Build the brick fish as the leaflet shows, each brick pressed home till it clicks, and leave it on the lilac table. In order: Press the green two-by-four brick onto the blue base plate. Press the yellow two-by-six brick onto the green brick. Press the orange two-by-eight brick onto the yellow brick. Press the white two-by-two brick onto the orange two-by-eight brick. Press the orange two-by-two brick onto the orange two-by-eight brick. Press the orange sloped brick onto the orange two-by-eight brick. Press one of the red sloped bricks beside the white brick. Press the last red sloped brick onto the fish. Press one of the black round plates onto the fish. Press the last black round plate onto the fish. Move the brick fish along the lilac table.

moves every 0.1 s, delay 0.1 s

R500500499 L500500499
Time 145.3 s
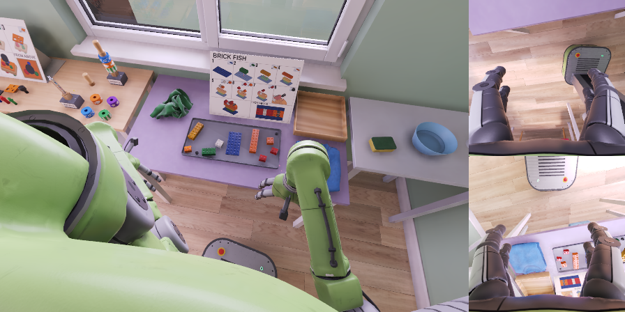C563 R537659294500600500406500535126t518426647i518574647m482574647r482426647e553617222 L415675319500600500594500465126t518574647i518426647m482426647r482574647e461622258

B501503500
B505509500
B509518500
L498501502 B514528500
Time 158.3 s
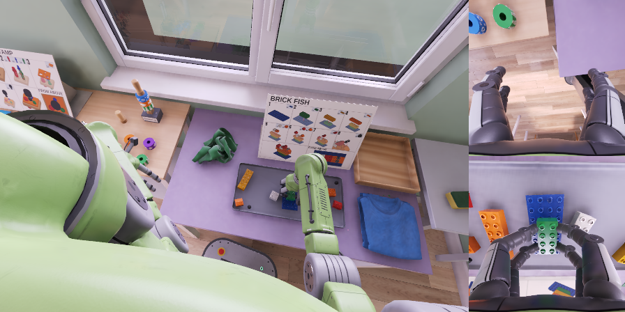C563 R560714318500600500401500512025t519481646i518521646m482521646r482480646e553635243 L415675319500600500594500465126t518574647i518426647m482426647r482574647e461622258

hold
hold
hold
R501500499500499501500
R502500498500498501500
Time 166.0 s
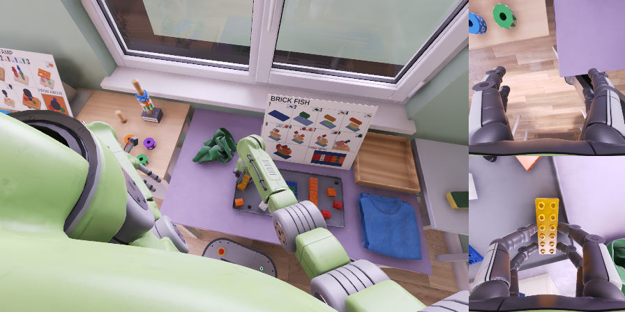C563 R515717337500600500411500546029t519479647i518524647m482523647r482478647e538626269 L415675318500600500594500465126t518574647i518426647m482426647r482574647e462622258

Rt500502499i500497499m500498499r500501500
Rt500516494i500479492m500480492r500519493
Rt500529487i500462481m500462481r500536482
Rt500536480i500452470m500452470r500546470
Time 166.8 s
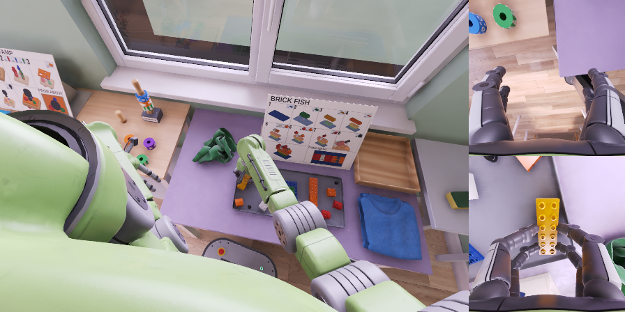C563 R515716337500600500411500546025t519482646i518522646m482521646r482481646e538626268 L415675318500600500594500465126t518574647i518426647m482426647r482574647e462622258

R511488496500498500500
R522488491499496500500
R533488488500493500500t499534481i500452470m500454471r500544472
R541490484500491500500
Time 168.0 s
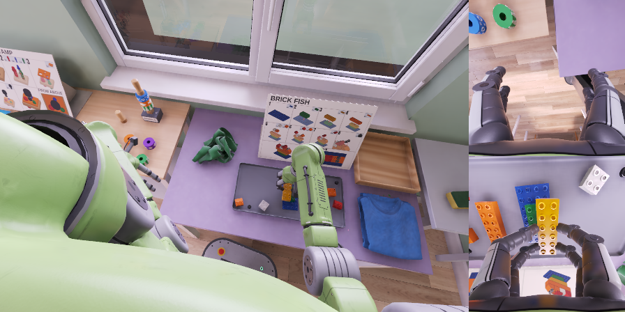C563 R557706322499600500401499515025t518482646i518522646m482521646r482481646e553632247 L415675319500600500594500465126t518574647i518426647m482426647r482574647e461622258

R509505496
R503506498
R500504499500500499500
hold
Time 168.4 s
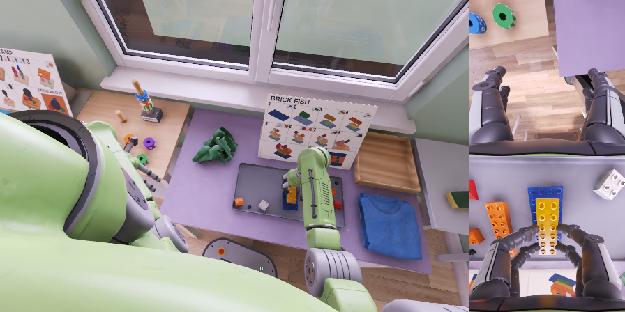C563 R561709321500600500401500512025t518482646i518522646m482521646r482481646e554633245 L415675319500600500594500465126t518574647i518426647m482426647r482574647e461622258

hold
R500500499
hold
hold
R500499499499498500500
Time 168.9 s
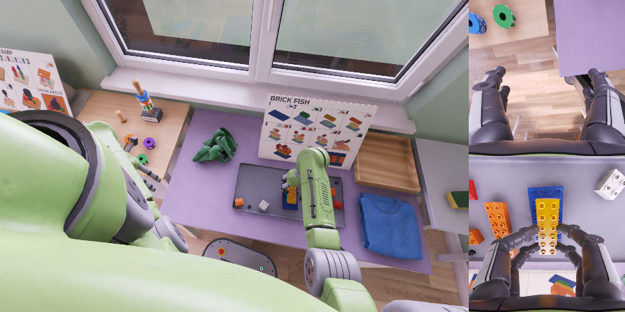C563 R561709321500600500401500512025t518482646i518522646m482521646r482481646e554633245 L415675319500600500594500465126t518574647i518426647m482426647r482574647e461622258

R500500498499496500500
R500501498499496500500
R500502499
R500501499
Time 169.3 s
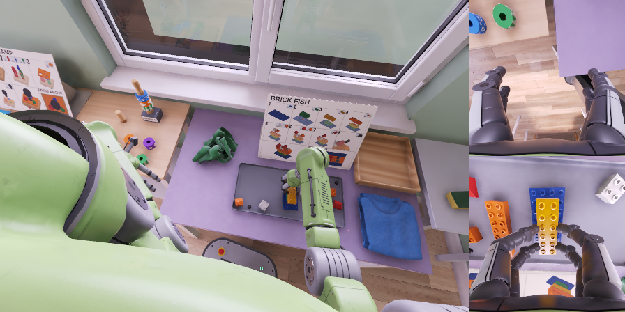C563 R561709321500600499400500508025t518482646i518522646m482521646r482481646e554633246 L415675318500600500594500465126t518574647i518426647m482426647r482574647e461622258

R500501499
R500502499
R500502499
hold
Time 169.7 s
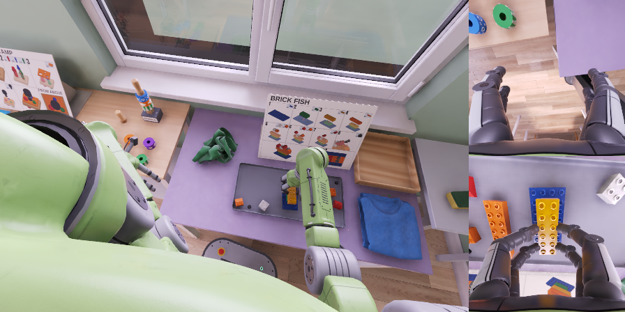C563 R561710321500600499400500508025t518482646i518522646m482521646r482481646e554633247 L415675319500600500594500465126t518574647i518426647m482426647r482574647e461622258

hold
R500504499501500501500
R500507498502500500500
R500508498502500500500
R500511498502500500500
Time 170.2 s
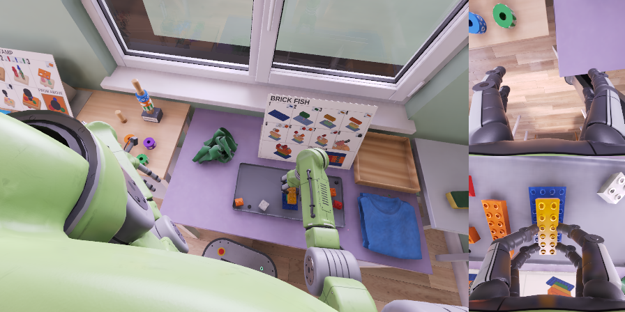C563 R561711322500600500400500508024t518482646i518522646m482521646r482481646e554633247 L415675319500600500594500465126t518574647i518426647m482426647r482574647e462622259

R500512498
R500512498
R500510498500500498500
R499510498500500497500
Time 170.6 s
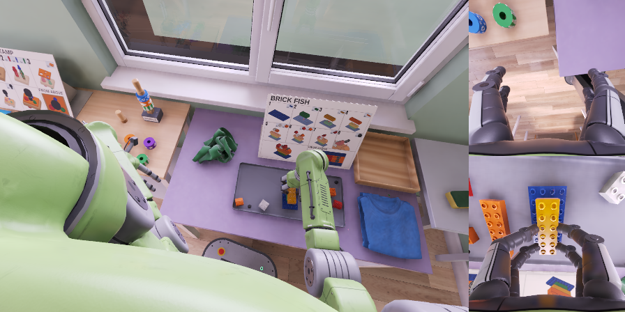C563 R561712322500600502400500508024t518482646i518522646m482521646r482481645e554634246 L415675319500600500594500465126t518574647i518426647m482426647r482574647e462622259

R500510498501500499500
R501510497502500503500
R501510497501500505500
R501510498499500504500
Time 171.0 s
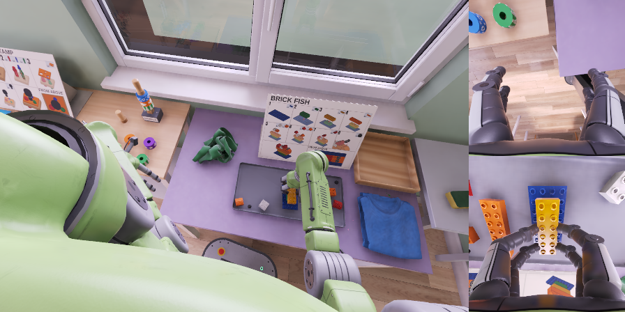C563 R561712322499600503400499508024t518482646i518522646m482521646r482481645e554634245 L415675319500600500594500465126t518574647i518426647m482426647r482574647e462622259

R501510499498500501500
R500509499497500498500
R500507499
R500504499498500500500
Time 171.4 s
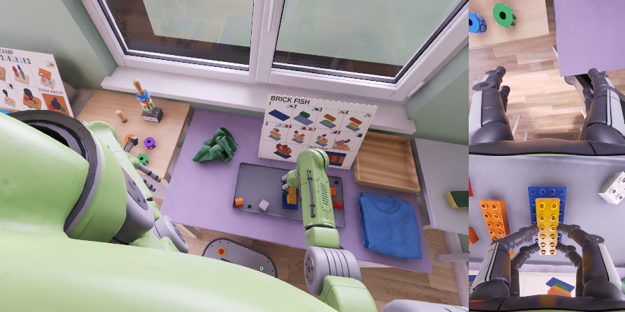C563 R561711322500600500400500507024t518482646i518522646m482521646r482481645e554634247 L415675319500600500594500465126t518574647i518426647m482426647r482574647e462622259

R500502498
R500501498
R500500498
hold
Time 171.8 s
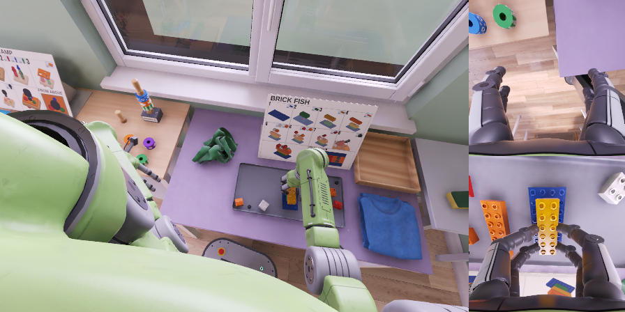C563 R561711321500600499400500508024t518481646i518522646m482521646r482481645e554633246 L415675319500600500594500465126t518574647i518426647m482426647r482574647e461622258

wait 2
Rt500518492i500473489m500473489r500525489
R500499499t501500500i500499500m500499500r500501500
Rt500499500i500501500m500501500r500499500
Rt500499500i500501500m500501500r500499500
R500498499t500499500i500501500m500501500r500499500
R500496499t500498500i500502500m500502500r500499500
R501492500t500497500i500503500m500503500r500497500
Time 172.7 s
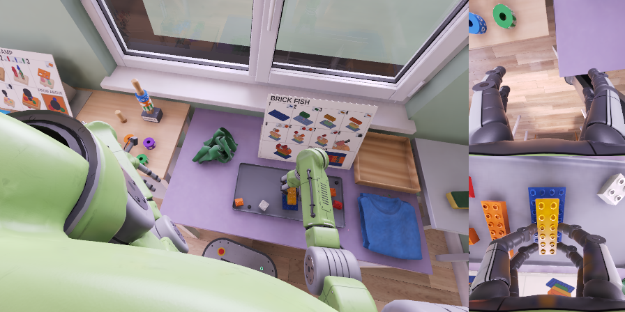C563 R561711321500600499400500508030t518478646i518524647m482524646r482478646e554633246 L415675319500600500594500465126t518574647i518426647m482426647r482574647e461622258

R503488499
R513485498500501500500t500497500i500501500m500501500
R524484498500503500500r500498500
R531489498500503500500t500498500
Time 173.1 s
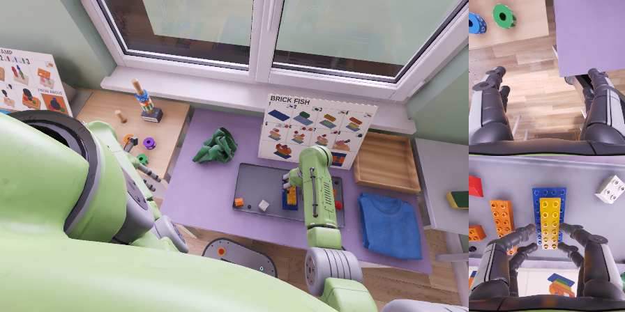C563 R563706321500600499400500508036t518475646i518527647m482526646r482475646e554632246 L415675318500600500594500465126t518574647i518426647m482426647r482574647e461622258

R534497498501503500500r500498501
R535504498501503500500
R533509498500503499500m500501500
R524512498500502499500
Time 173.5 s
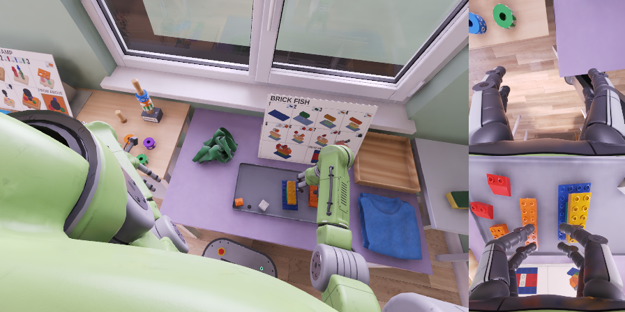C563 R577704321499600500401499513038t518473646i518527647m482526646r482473647e557632247 L415675319500600500594500465126t518574647i518426647m482426647r482574647e461622258

R514513498
R506511498
R502507499
R500504499
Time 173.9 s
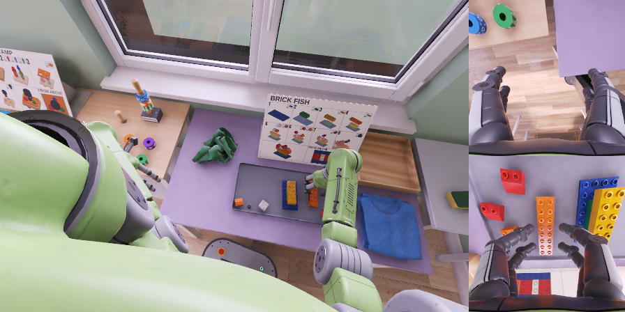C563 R584710320499600500401499515038t518473646i518527647m482527646r482473647e560633249 L415675318500600500594500465126t518574647i518426647m482426647r482574647e461622258

hold
hold
R500500500
hold
hold
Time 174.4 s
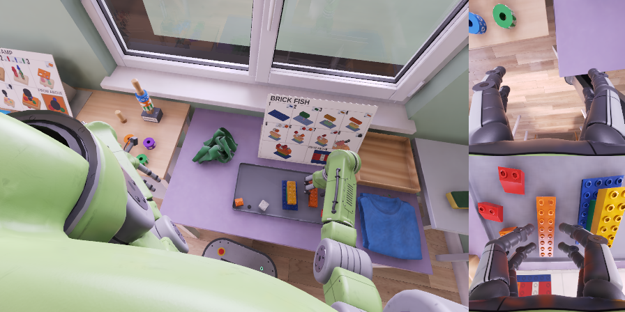C563 R585711320500600500401500515038t518473646i518527647m482527646r482473647e560633249 L415675318500600500594500465126t518574647i518426647m482426647r482574647e461622258

R501503499500502500500
R501508500500503500500
R501511500
R500512499
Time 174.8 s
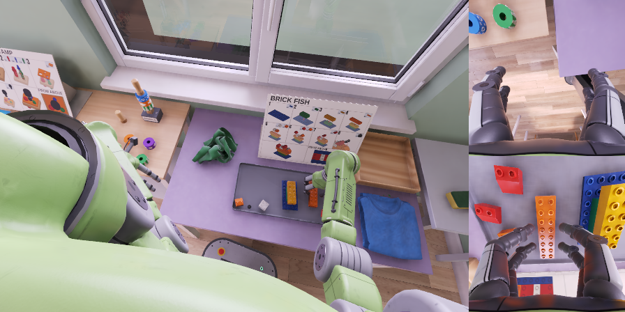C563 R585714321500600499401500517038t518473646i518527647m482527646r482473647e560633250 L415675318500600500594500465126t518574647i518426647m482426647r482574647e461622258

R500510499
R500507499
hold
hold
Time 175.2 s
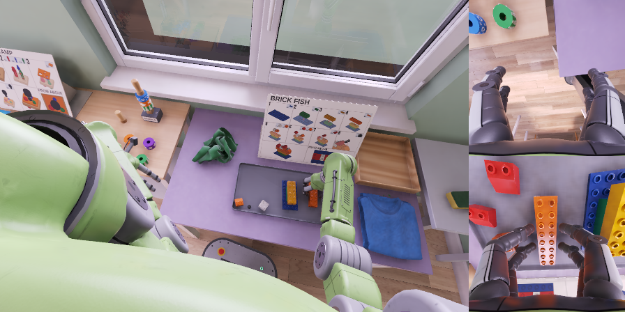C563 R585717320500600499401500517038t518473646i518527647m482527646r482473647e560634251 L415675318500600500594500465126t518574647i518426647m482426647r482574647e461622258

hold
Rt500505500i500495500m500495500r500506500
Rt500510500m500490500
Rt500504500i500495500r500506500
Rt500502500i500495500m500495500r500506500
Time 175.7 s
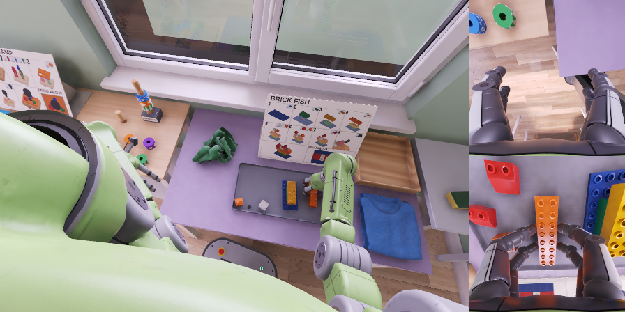C563 R585717321500600500401500517029t518479647i518524647m482523647r482477647e560634251 L415675318500600500594500465126t518574647i518426647m482426647r482574647e461622258

Rt500507498i500489497m500491497r500511497
Rt500522491i500471487m500473487r500530486
Rt500533483i500457474m500457474r500544473
Rt500534481i500454471m500454471r500547470
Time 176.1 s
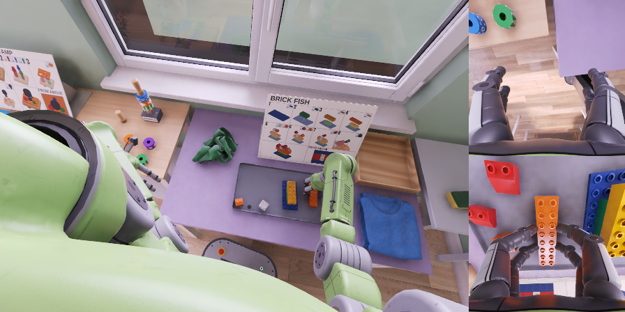C563 R585717320500600500401500517026t518480646i518521646m482521646r482479647e560634251 L415675318500600500594500465126t518574647i518426647m482426647r482574647e461622258

hold
R500498499i500454471
R500495499m500454471
R500492499
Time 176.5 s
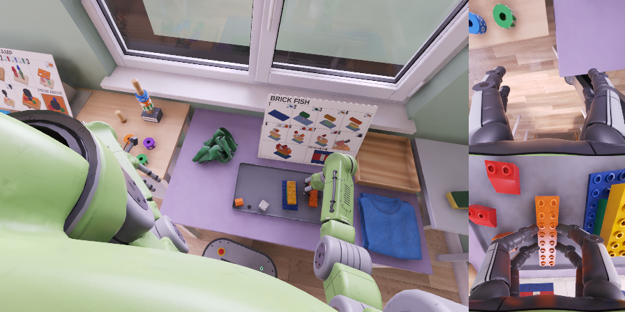C563 R585717320500600500401500517025t518481646i518521646m482521646r482480646e560633250 L415675318500600500594500465126t518574647i518426647m482426647r482574647e461622258

R496486499
R490479498
R479475497500498500500
R465474496500497500500
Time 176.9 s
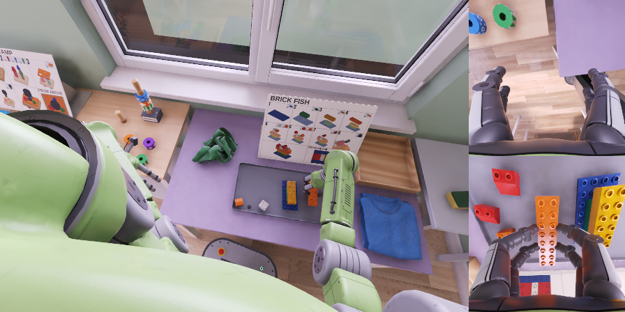C563 R580709320500600500401500516025t518481646i518521646m482521646r482480646e558633247 L415675318500600500594500465126t518574647i518426647m482426647r482574647e461622258

R458477495500496500500
R457483495500496500500
R465492496500497501500
R476501497499498501500
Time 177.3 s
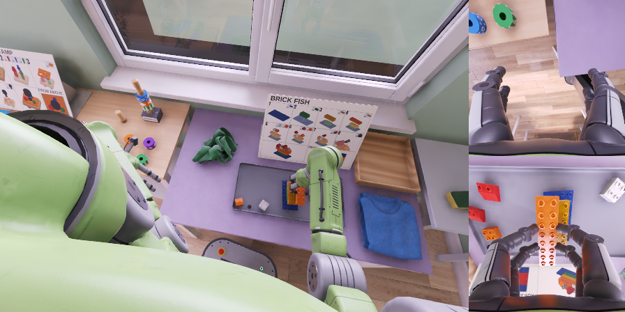C563 R564701318501600501401501511025t518481646i518521646m482521646r482480646e554631242 L415675319500600500594500465126t518574647i518426647m482426647r482574647e462622258

R487506498
R495507499500499501500
R499505499
R500502499
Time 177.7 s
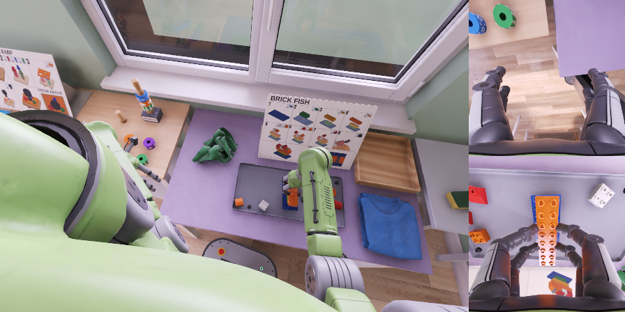C563 R560704318500600500400500510025t518481646i518521646m482521646r482480646e553632241 L415675318500600500594500465126t518574647i518426647m482426647r482574647e461622258

R500501499
R500500499
hold
hold
hold
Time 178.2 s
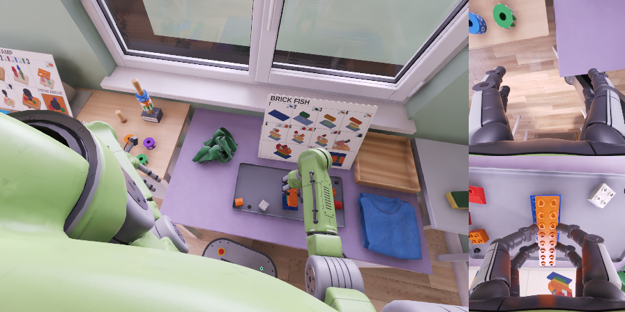C563 R560704318500600500400500510025t518481646i518521646m482521646r482480646e553632242 L415675319500600500594500465126t518574647i518426647m482426647r482574647e461622258

R501501499500499500500
R501502499499497501500
R501502499
R500502498
R500502498
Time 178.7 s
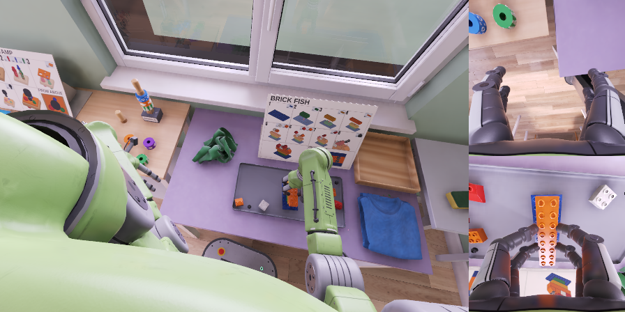C563 R560705318499600499400499507025t518481646i518521646m482521646r482480646e553632242 L415675319500600500594500465126t518574647i518426647m482426647r482574647e461622258

R500501499
R500501499
hold
hold
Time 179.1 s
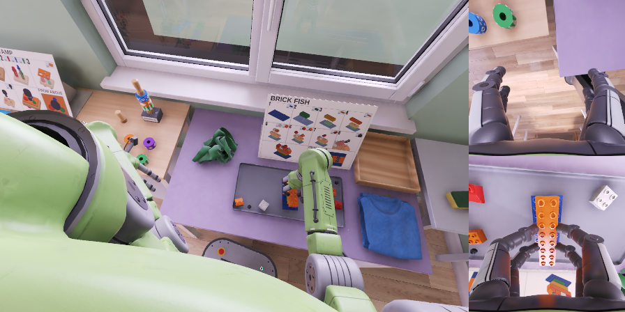C563 R560706318499600499400499507025t518481646i518521646m482521646r482480646e553632243 L415675319500600500594500465126t518574647i518426647m482426647r482574647e461622258

R500505499
R500508499
R500511499
R500514499500501500500
R500516499
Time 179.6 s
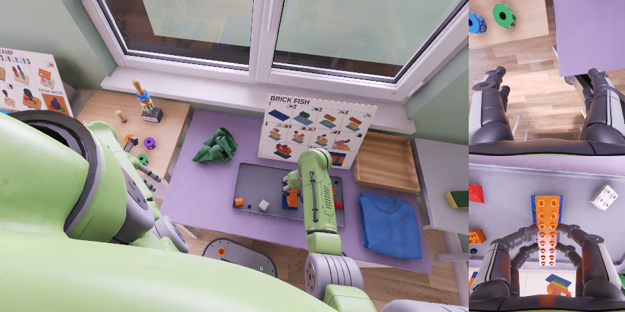C563 R561706319499600500400499507024t518481645i518521646m482521646r482480646e554633244 L415675319500600500594500465126t518574647i518426647m482426647r482574647e462622259

R500517498
R501517498499500502500
R501514499499500504500
R500514499498500502500
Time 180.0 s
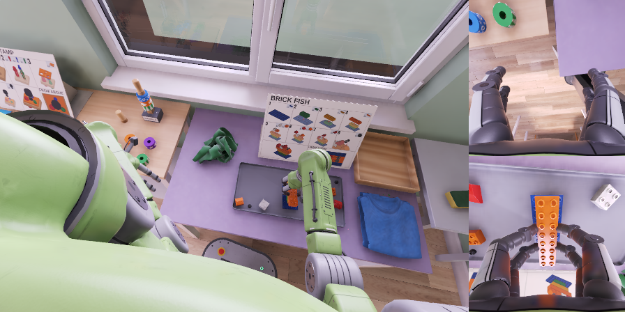C562 R561707319499600500400499507024t518481645i518521645m482521646r482480646e554633244 L415675319500600500594500465126t518574647i518426647m482426647r482574647e462622259

R500514499497500498500
R499514499498501496500
R499514498500501496500
R500514498502500499500
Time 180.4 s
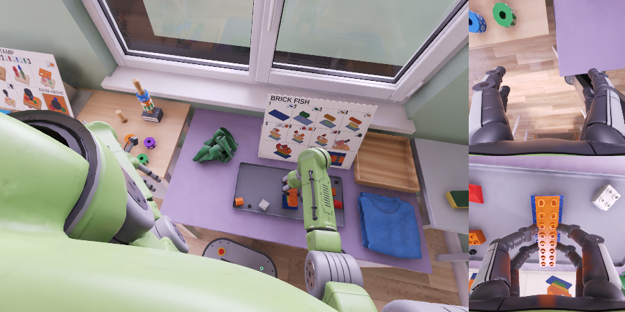C562 R561707320501600499400501508024t518481645i518521645m482520645r482480645e554633245 L415675319500600500594500465126t518574647i518426647m482426647r482574647e462622260

R500513498502500502500
R501509498500500503500
R501506499497500501500
R500503499
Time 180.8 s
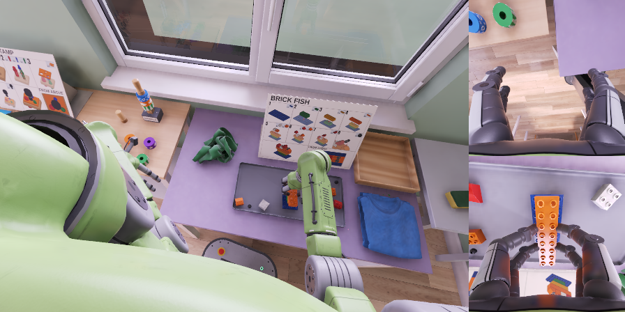C563 R561707319500600502400499507024t518481645i518521645m482520645r482480646e554633243 L415675319500600500594500465126t518574647i518426647m482426647r482574647e462622259

R500501499
R500500499
hold
hold
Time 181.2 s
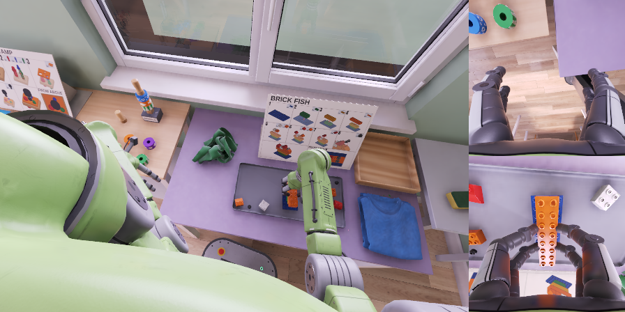C563 R560707318500600499400500507024t518481645i518521645m482520645r482480646e553632242 L415675318500600500594500465126t518574647i518426647m482426647r482574647e461622258

Rt500518493i500474489m500474489r500526489
R500499499t501500500i500499500m500499500r500501500
Rt500499500i500501500m500501500r500499500
Rt500499500i500501500m500501500r500499500
R500498499t500499500i500501500m500501500r500499500
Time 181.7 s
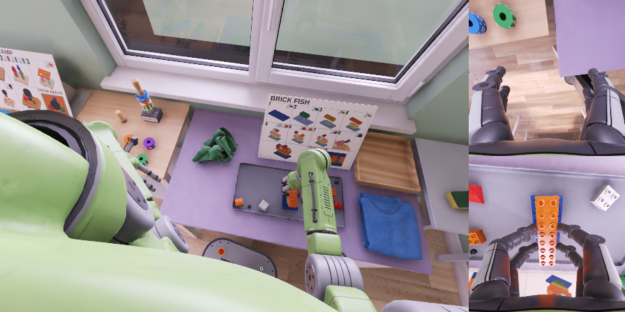C563 R560706318500600499400500507030t519478646i518524646m482523646r482477646e553632242 L415675319500600500594500465126t518574647i518426647m482426647r482574647e461622258

R500496499t500498500i500501500m500501500r500499500
R500491499i500502500m500502500r500498500
R499487498500501500500
R492483496502506500500t500499500i500501500m500502500r500498500e498501491 Le500499500
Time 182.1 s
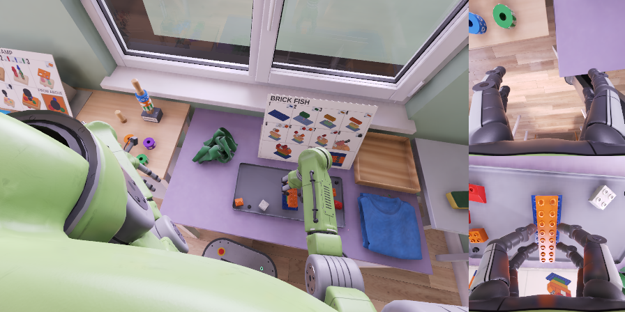C563 R560704318500600499400500508033t519476646i518525646m482524646r482476646e553632242 L415675318500600500594500465126t518574647i518426647m482426647r482574647e461622258

R481481493504512500500t500498500i500501500r500498500
R461491485507524498500t500498500m500502500r500498500
R446503481510533496500t500498500
R449515482509531496500i500501500
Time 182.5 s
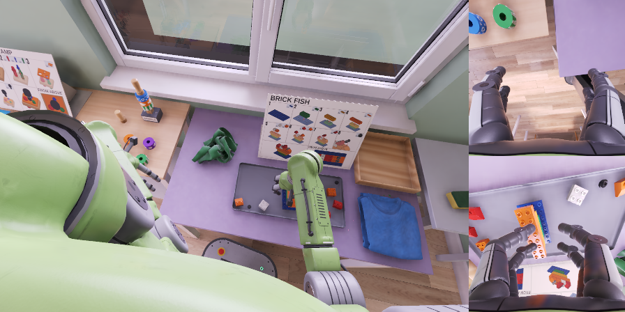C563 R545699313505599509408501540036t519474646i518526646m482526646r482474647e551632231 L415674318500600500594500465126t518574647i518426647m482426647r482574647e461621258

R462522486507523497500
R478524491504514499500
R490520496502507500500
R497514499
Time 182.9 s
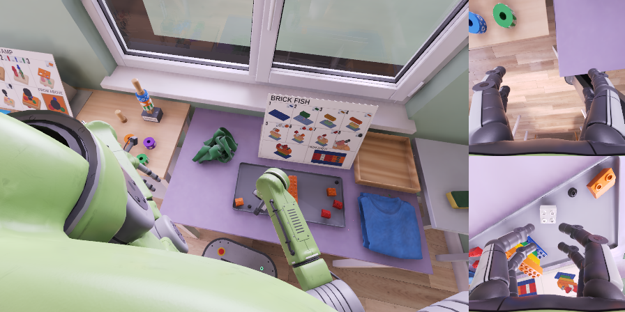C563 R535707309511598514420501560037t519474646i518527646m482527646r482473647e551633229 L415674319500600500594500465126t518574647i518426647m482426647r482574647e462621258

R500509499
R500505499
hold
R500500499
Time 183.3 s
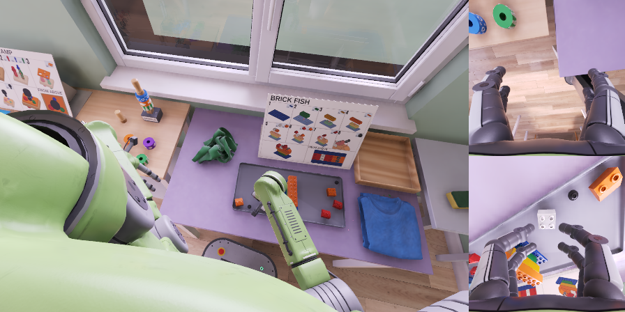C563 R534710309511598514421500561037t519474646i518527646m482527646r482473647e551634229 L415674319500600500594500465126t518574647i518426647m482426647r482574647e461621258

hold
hold
R500504499
R500509499
R500512499
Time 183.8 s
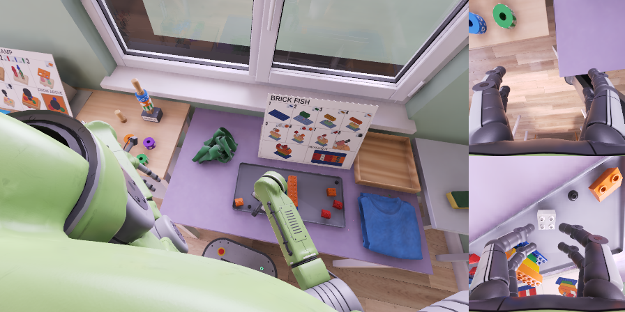C563 R534712309511598514421500561037t519474646i518527646m482527646r482473647e551634229 L415675319500600500594500465126t518574647i518426647m482426647r482574647e461621258

R500512500
R500510500
R501506499
hold
